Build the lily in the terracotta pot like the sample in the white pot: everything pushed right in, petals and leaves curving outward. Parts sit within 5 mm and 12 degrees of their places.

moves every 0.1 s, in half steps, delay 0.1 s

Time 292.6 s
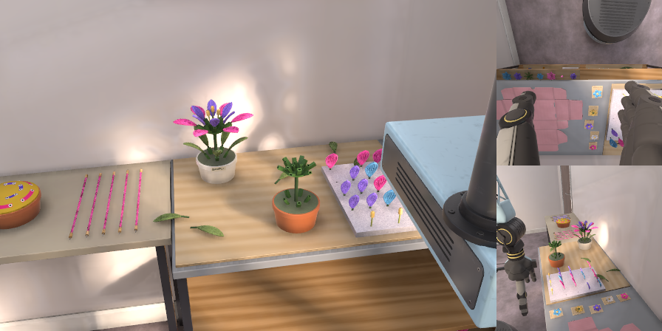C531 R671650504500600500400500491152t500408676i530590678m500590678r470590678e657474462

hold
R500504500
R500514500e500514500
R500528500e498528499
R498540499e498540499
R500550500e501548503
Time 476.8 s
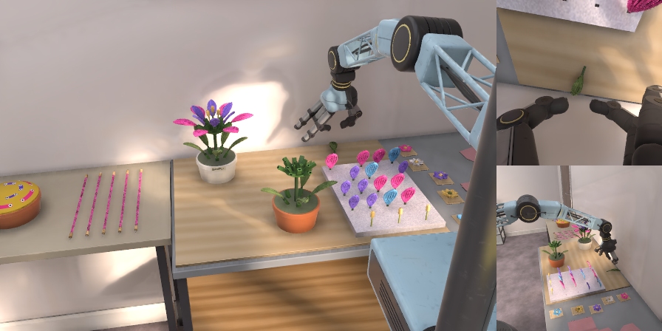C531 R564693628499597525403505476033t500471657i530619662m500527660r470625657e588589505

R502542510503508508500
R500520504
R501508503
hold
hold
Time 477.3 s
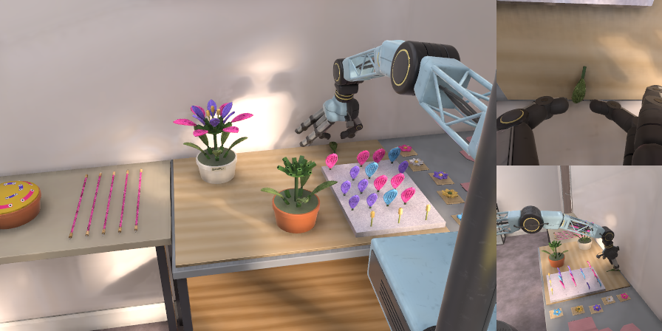C531 R565705633494596527401497488033t500471657i530619662m500527660r470625657e589600507

R500498500500500500500
hold
hold
hold
R498508499
R498518499
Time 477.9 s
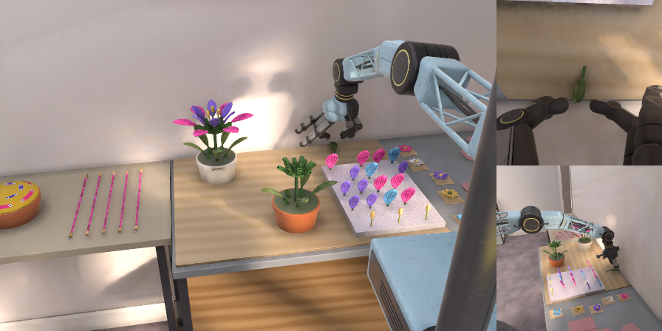C531 R565705633494596527401497488033t500471657i530619662m500527660r470625657e589600507

R500528500
R501530503
R500532504
R498530504
R499524502
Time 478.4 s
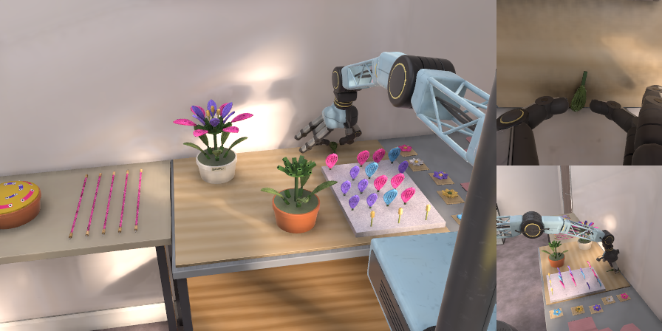C531 R565712633494596526401497488033t500471657i530619662m500527660r470625657e588608507

R499514502
R499508502
hold
Ri500506494
Ri500507494
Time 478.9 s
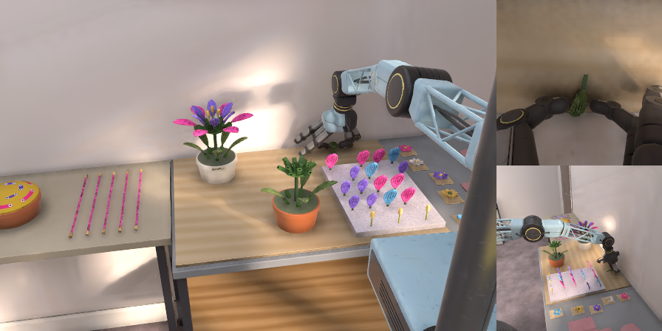C531 R565715634493596526401496488033t500471657i530619662m500527660r470625657e588614506

Rt500502500i500506494m500499500
Rt500505500i500505496m500495500
hold
Rm500495500
Rt500503500m500495500
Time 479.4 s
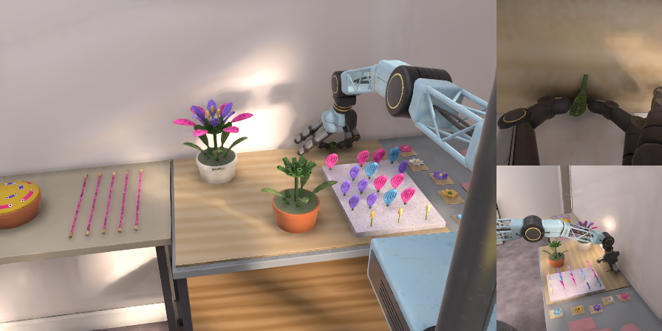C531 R565715634494596527401497488026t500474657i530625656m500523660r470625657e588614506

Rm500495500
Rt500503500m500495500
Rt500503500m500495500
Rt500499500i500499501m500499500
Rt500500499i500497503m500499499r500498502
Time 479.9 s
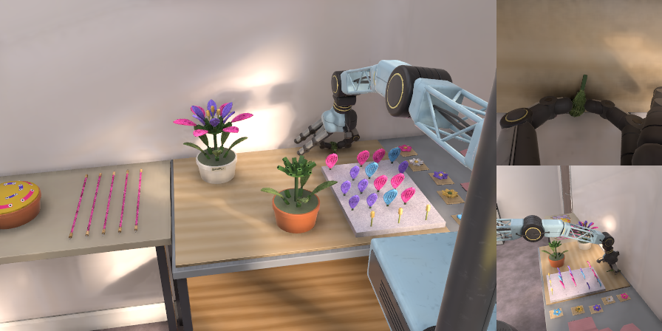C531 R565715634494596527401497488018t500477658i530625657m500518660r470625657e588614506

Ri500496504r500497503
Rt500502499m500498499r500496503
Ri500497502r500497503
Ri500498502r500498502
Ri500498502r500496503
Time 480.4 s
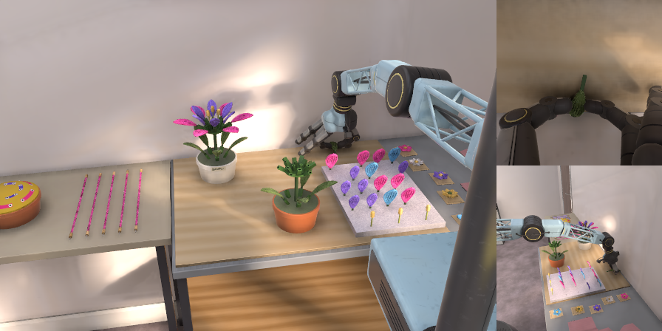C531 R565715634494596527401497488018t500476657i530621660m500518660r470620661e588614506

Ri500496503r500498502
R501498498i500499501r500499500
R502492496
R503482493
R503470488
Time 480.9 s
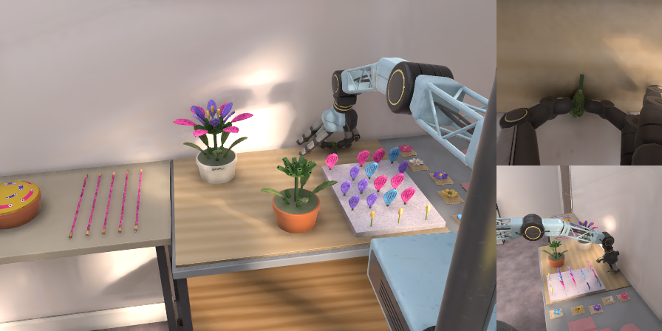C531 R565714633493596527401496488017t500477657i530618663m500517659r470615666e588612507

R503460484m500498500
R503452479
R502456481
R502464486t500502500
R501480492
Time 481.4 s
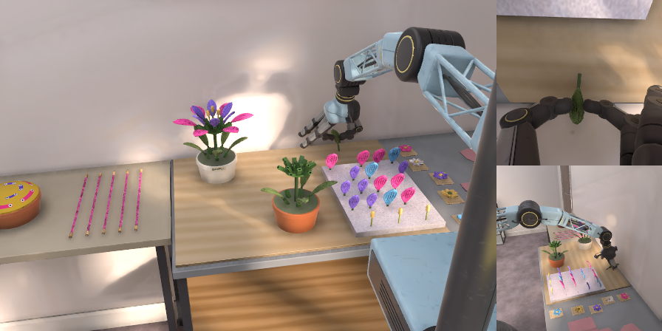C531 R565704629494596527401497488015t500477657i530619662m500516660r470614666e590593506

R500492496
Rm500498500
hold
hold
R487484490498496499500m500498499
